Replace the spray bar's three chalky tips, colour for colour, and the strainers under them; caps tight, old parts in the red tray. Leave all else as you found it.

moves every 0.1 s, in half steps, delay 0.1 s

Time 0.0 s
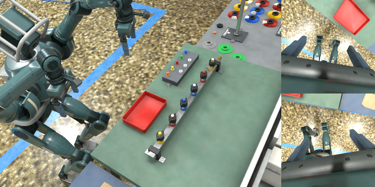C548 R414680408500600501479501402110e354648367 L471671477500600500479500402110e416642521

hold
B504501497
B513503488
B525506476
B538508465
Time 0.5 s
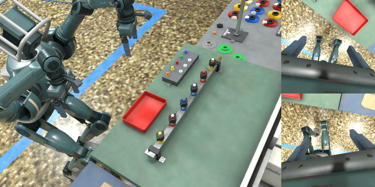C548 R416680406500600501477501403110e355648367 L474670474501600500477500403110e419642520

B548509457
B555510450
B559511445
B561512444
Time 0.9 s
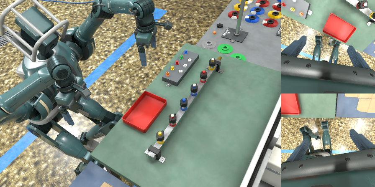C548 R427680396500600501464501407110e360648365 L494671455500600500464500407110e443642509

B559512446
B554510450
B547509456
B538507465
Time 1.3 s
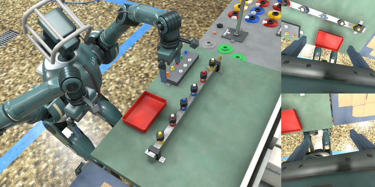C548 R438680382500600501449501414110e367648363 L513671430500600500449500414110e472642491

B526505476
B513503487
hold
hold
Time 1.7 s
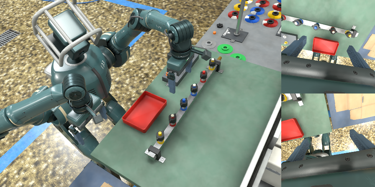C548 R441680376500600501443501418110e370648361 L520671418500600500444500417110e485642480

hold
hold
hold
hold
R506502503500514500460e508502497 L505506509500500500460
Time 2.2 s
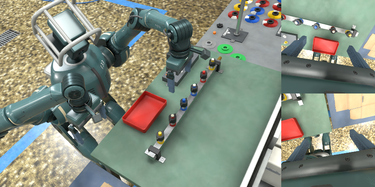C548 R441680376500600501444501417110e370648361 L519671419500600500444500417110e485642481

R515506508498528500460 L514514520500500500460e523500529
R529512514498534500460e526494503 L527528538500500500460e540504551
R542518521500534500460e535488507 L539540555500500500460e546506566
R555524527500534500460e544480516 L546546564500498500460e551512577
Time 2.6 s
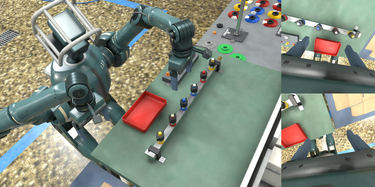C548 R444681378500600500430500428091e373647361 L522674423500600500444500417092e490642487

R562528534500534500500e554474521 L550550571500498500460
R566528537500534500500e560478524 L551554573500500500460
R568528535500534498500e564490518 L551554575e537528571
R568530535500532498500e569498513 L551552575e540538570
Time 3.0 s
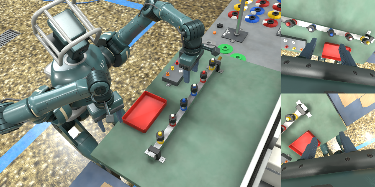C548 R457687385499600500414499449055e385642366 L533685439500600500444500417056e499645504

R570530535500532498500 L553552573e532534563
R568530535500534500500 L551552571e527536560
R568530535500534500500 L548552571e527542556
R568530535500534498500 L543544562
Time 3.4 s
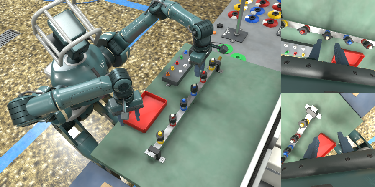C548 R472694393500600500404499473051e400641371 L544697455500600500444500417034e507653519

R568530535500534498500 L536536549
R568530535500532498500 L524524533
R568530535500532500500 L516516520502498500500
R568528535500534500500 L507506509
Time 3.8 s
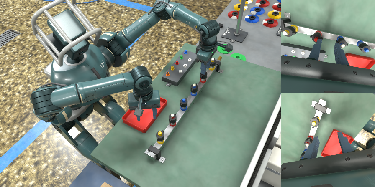C548 R488701401500600500400500498051e415642379 L552705466500600500444500417034e510659527

R568528535500534498500e562516548
R564528532500534498500e556520549
R558526532500534498500 L498500500
R549522524500532498500
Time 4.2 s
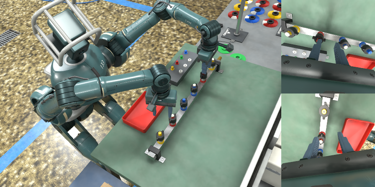C548 R502707409500600500403500524051e429646389 L553706467500600500445500417034e510660528

R538516519500532500500
R525512513500534500500e525522511
R515508508498532500500e512516502
R506502501500518498500e504502502
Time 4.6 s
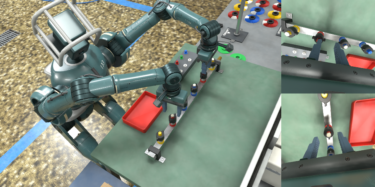C548 R511711413499600500412499548051e438652395 L553706467500600500445500417034e510660528

R502500500500506498500
hold
hold
R496506503
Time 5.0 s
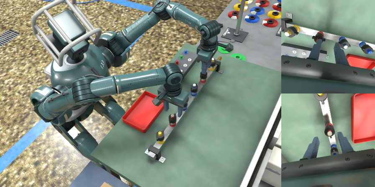C548 R512712414500600500417500556051e438652396 L553706467500600500445500417034e510660528

R493514505
R496526503
R500534502
R500538500
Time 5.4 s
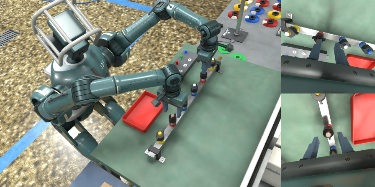C548 R511715414500600500417500555051e438652395 L553706467500600500445500417034e510660528

R500534500
R500524500
R500514500
hold
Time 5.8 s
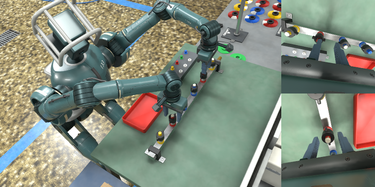C548 R511722414500600500417500555051e439654394 L553706467500600500445500417034e510660528

R500502500
R500500500500500500460
R500500500500500500460
R500500500500500500460
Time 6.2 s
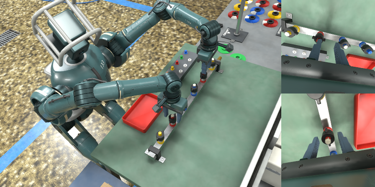C548 R511723414500600500417500556048e439655394 L553706467500600500445500417034e510660528

R500500500500500500461
hold
hold
R500500500500492500500
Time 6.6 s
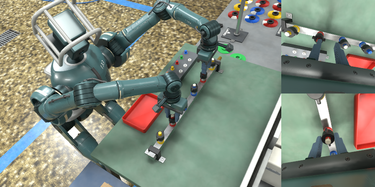C548 R511723414500600500417500556032e439655394 L553706467500600500445500417034e510660528

R500500500500454500500
R500500500500412502500
R500500500500394502500
R500500498502392500500e504516482
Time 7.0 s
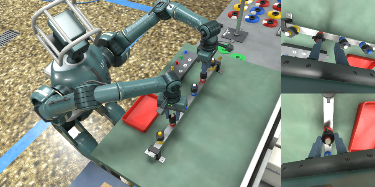C548 R511723414500600500403500525032e440657392 L553706467500600500445500417034e510660528

R500500498502394502500
R502500498500400502500
R502500498500438500500
hold
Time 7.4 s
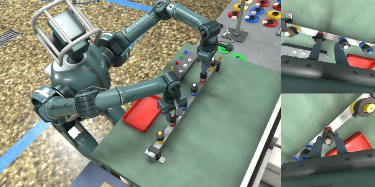C548 R511723415500600500414500448032e440660388 L553706467500600500445500417034e510660528

hold
R502500498500500500500
hold
hold
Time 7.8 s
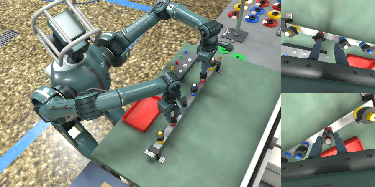C548 R511722415500600500420500440032e440661387 L553706467500600500445500417034e510660528

R502500498500502500518
hold
hold
hold
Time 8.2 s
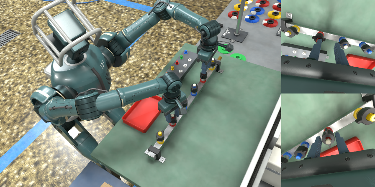C548 R511722414500600501420501440042e440661387 L553706467500600500445500417034e510660528

R496500503498502500500
R478502517498516500500
R458500527500530500500
R451498522500536500500e471464492
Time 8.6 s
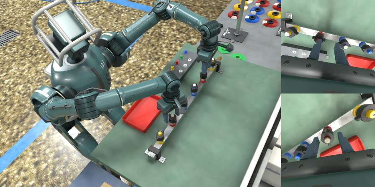C548 R509723416500600500417500445050e439660387 L553706467500600500445500417034e510660528

R455500508500536500500e469466492
R463500493502536500500e470474486
R471500478502536500500
R482500465500536500500
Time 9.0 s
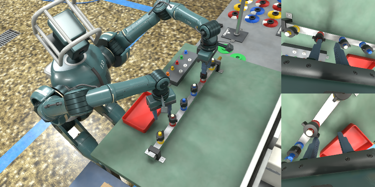C548 R499723418500600500405500469051e433653385 L553706467500600500445500417034e510660528

R495500459500536500500
R511500459500536502500
R524500467500536502500
R534500484500536500500
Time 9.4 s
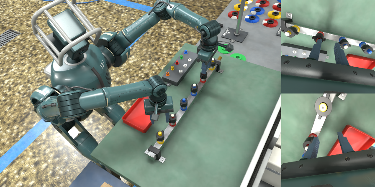C548 R498722410500600500400500497050e430652382 L553706467500600500445500417034e510660528

R540500499500536500500
R542500517498536500500
R540502535498536498500e532504550
R532502550500530498500
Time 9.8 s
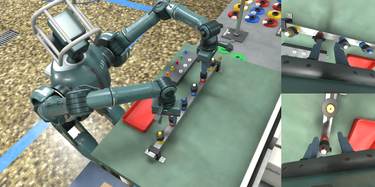C548 R506722409499600500403499524050e435654387 L553706467500600500445500417034e510660528

R521500557500524500500
R501500557500512500500
R480500548
R462500529
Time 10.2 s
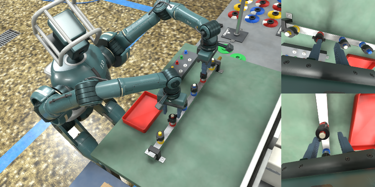C548 R510723421500600500409500541051e440655396 L553706467500600500445500417034e510660528

R452498510
R451498488
R458500466
R474500448e470488466
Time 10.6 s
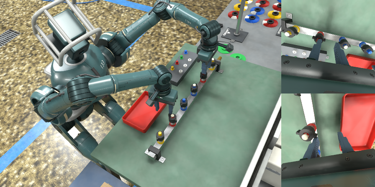C548 R501723424500600500409500541050e434649393 L553706467500600500445500417034e510660528

R489500442e481498471
R510500449e498510482
R531502462500502500500
R544502483
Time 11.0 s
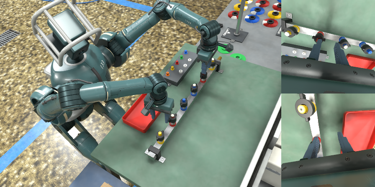C548 R499722413500600500409500541050e430649387 L553706467500600500445500417034e510660528

R550500504
R547500528
R536500547
R515500556
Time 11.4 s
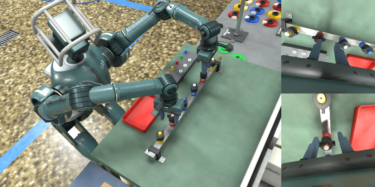C548 R509723413500600500409500542050e437654391 L553706467500600500445500417034e510660528

R495500556
R473500541
R459500525e476470499
R451500502
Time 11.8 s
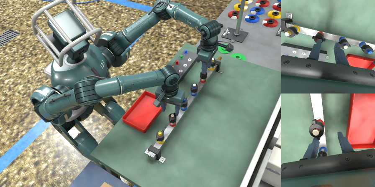C548 R508723424500600500409500542051e439653396 L553706467500600500445500417034e510660528

R452500480
R463500459
R479500445
R497500445
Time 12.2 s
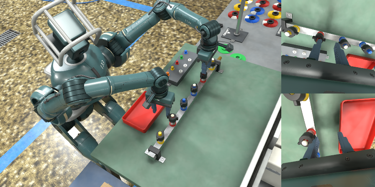C548 R499723420501600500409501542050e432648391 L553706467500600500445500417034e510660528

R516500452
R536500468
R548500488
R551500514e540522535
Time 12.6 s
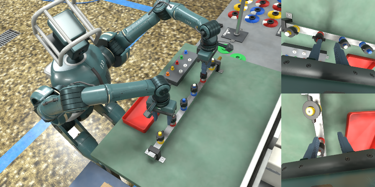C548 R502723410500600500409500542050e432651386 L553706467500600500445500417034e510660528

R545500530e537518541
R529500524
R513500510
R504500501
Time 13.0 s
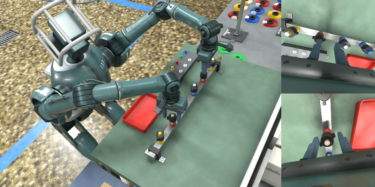C548 R511723414500600500409500542050e439655393 L553706467500600500445500417034e510660528

hold
hold
R500500500500544500500
R500500500500590500500e499498504
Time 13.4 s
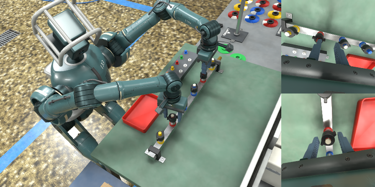C548 R511723414500600500411500546050e439655393 L553706467500600500445500417034e510660528

R500500500500604500500e501504496
R498502498500598500500
R500500498498562500500
hold
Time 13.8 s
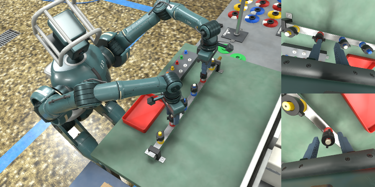C548 R511723414500600500463500593050e439655394 L553706467500600500445500417034e510660528

R500500500500502500500
R500500500500500500460
R500500500500500500460
R500500500500500500460
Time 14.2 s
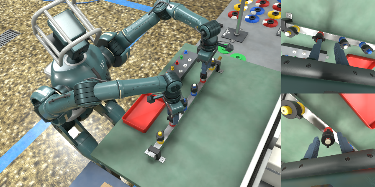C548 R511723414500600500467500594043e439655395 L553706467500600500445500417034e510660528

R500500500500500500461
hold
hold
R500500500500492500500
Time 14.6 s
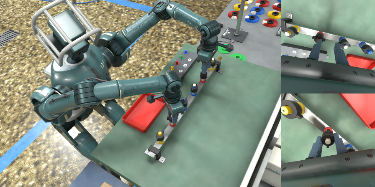C548 R511723414500600500467500594032e439655395 L553706467500600500445500417034e510660528

R500500500500458500500
R500498500502420500500
R500496500502404500500
R500496500500402500500
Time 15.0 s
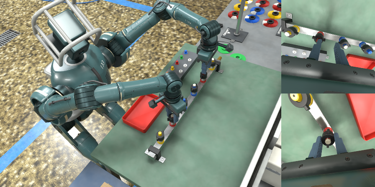C548 R511723414500600500432500573031e440656392 L553706467500600500445500417034e510660528

R500494500502402500500
R500494500502408500500e503510488
R500494500500442500500
R500498500500480502500
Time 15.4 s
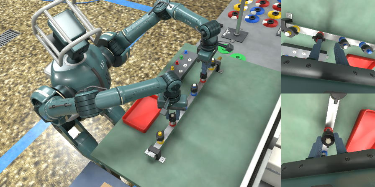C548 R511722414501600500401501513031e440659388 L553706467500600500445500417034e510660528

hold
R500502500500500500500
hold
hold
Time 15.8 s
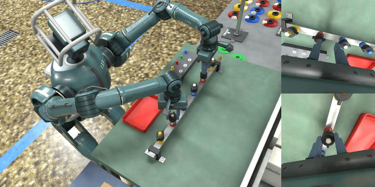C548 R511722414500600500400500509031e440660388 L553706467500600500445500417034e510660528

R500488500
R500474500
R500454500500504500500 L493500491
R496442498500506500500 L483502478
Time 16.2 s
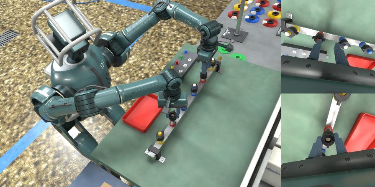C548 R511718414500600500401500510031e440659389 L553706467500600500445500416034e510660528

R485448478500508500500 L467504460
R470464454500508500500 L453508442
R456480434500508500500 L443510426e495484459
R450492421500508500500 L438508420e492482451
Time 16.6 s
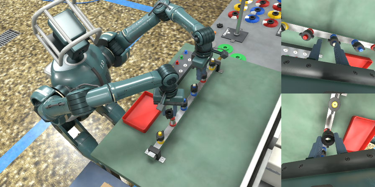C548 R507708407500600500401500516031e435655386 L544707457500600500445500417034e510659524

R444500416500508500500 L436508419e493484445
R444504416500508502500 L436510419e493488443
R446504417500508502500 L436510419e492490438
R446506417500508500500 L438510420e488492434
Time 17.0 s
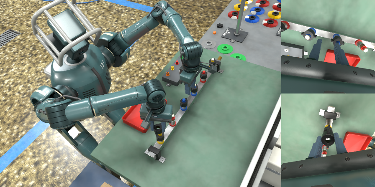C548 R495708389500600500402500522031e422652373 L530709439500600501445501417034e508655511

R446504419500508500500 L438510420e484494432
R448504421500508502500 L439508422e482496431
R454504432500508502500 L446508433e481500439
R465504445500508500500 L457506444e482502451
